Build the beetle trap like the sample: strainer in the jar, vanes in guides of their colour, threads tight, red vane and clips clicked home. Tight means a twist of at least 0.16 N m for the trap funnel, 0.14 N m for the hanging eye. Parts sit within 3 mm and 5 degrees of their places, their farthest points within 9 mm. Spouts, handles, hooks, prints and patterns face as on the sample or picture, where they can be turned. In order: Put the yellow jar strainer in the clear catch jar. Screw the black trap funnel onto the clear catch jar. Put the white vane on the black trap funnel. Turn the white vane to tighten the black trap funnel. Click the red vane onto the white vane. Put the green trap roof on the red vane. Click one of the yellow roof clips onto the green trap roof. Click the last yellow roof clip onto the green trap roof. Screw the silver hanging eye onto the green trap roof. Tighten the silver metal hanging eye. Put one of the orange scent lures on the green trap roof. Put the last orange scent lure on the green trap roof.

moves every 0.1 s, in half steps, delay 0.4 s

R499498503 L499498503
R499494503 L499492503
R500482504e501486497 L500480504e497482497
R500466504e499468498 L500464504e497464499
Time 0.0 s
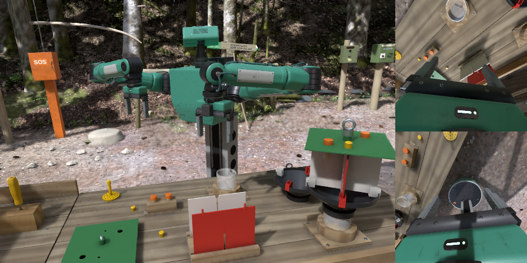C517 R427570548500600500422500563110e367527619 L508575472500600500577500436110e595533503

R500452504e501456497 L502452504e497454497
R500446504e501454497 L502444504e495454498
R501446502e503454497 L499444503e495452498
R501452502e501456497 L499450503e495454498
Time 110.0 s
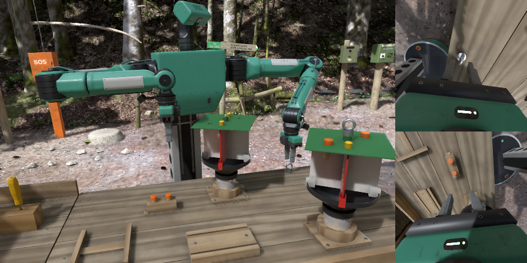C517 R467582487500600500494500600041e373527483 L600633550499600500526500403032e644533618

R431562450498494501500
R433556454498494501500
R437550458500494500500
R454534470499496498500
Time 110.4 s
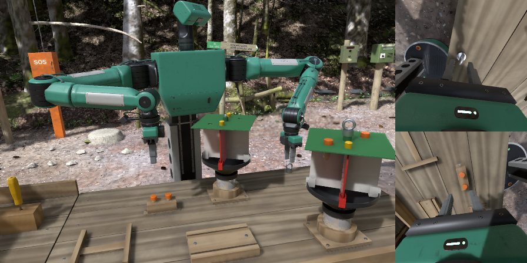C517 R453597476500600500489500599041e361532492 L600633550499600500526500403032e644532618

R471520485
R486508493498498501500
R495504498
hold
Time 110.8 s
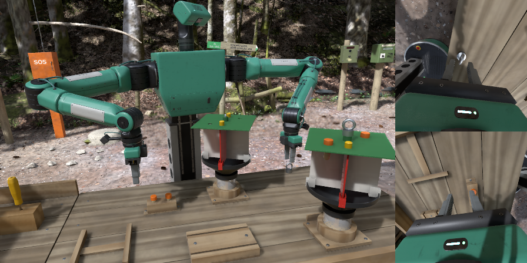C517 R438610465500600500484500599041e354535499 L599633550499600500526500403032e644533618

R498498501
hold
hold
hold
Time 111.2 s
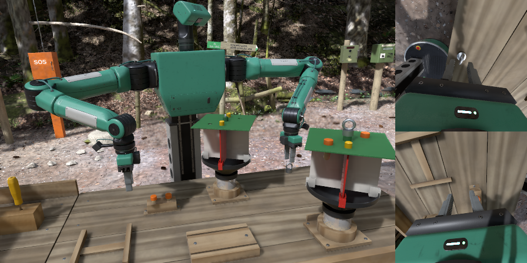C517 R434613462500600500483500598041e352536501 L599633550499600500526500403032e644533618

hold
R501500502 L501500502
R503500501
hold
R501498502
R499498503
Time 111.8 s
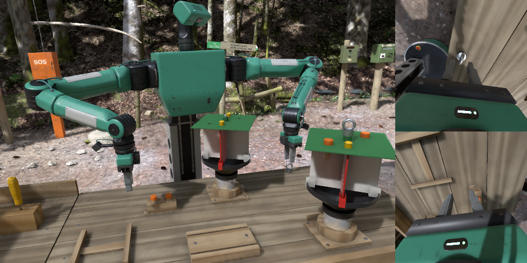C517 R434613462500600500483500598041e352536501 L599633550499600500526500403032e644533618

hold
L501504502500504500500
L501512502500510500500
L498524501500516500500
L498536501500520500500
L499538503500520500500
